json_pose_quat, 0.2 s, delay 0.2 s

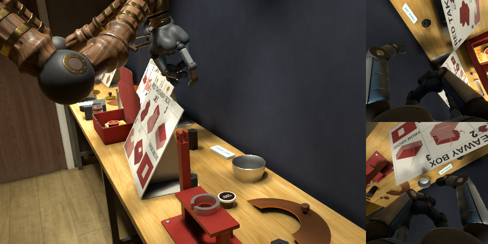R 708 -38 323, 28 -2 -96, 91 34 25, 0, tips 0 17 153, 45 0 179, 0 -24 111, -45 0 179. L 752 285 345, 30 4 -95, -89 -36 -30, 0, tips 0 -17 151, 83 0 179, 0 24 112, -82 0 179. Base. Camera 440 -1053 566, 24 91 -34, 96 -27 -6
{"right": {"position": [0.708, -0.038, 0.323], "rotation": [0.121, 0.570, 0.810, 0.070], "gripper": 0.000, "thumb": [0.000, 0.017, 0.153], "index": [0.045, 0.000, 0.179], "middle": [0.000, -0.024, 0.111], "ring": [-0.045, 0.000, 0.179]}, "left": {"position": [0.752, 0.285, 0.345], "rotation": [0.102, -0.815, 0.558, -0.117], "gripper": 0.000, "thumb": [0.000, -0.017, 0.151], "index": [0.083, 0.000, 0.179], "middle": [0.000, 0.024, 0.112], "ring": [-0.082, 0.000, 0.179]}, "base": [0.000, 0.000, 0.000]}

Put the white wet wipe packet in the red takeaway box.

{"right": {"position": [0.708, -0.039, 0.323], "thumb": [0.000, 0.021, 0.149], "middle": [0.000, -0.026, 0.114], "ring": [-0.046, 0.000, 0.179]}, "left": {"position": [0.751, 0.285, 0.345], "rotation": [0.102, -0.815, 0.558, -0.118], "thumb": [0.000, -0.022, 0.146], "index": [0.082, 0.000, 0.180], "middle": [0.000, 0.026, 0.114], "ring": [-0.083, 0.000, 0.180]}, "base": [0.039, -0.091, -0.061]}
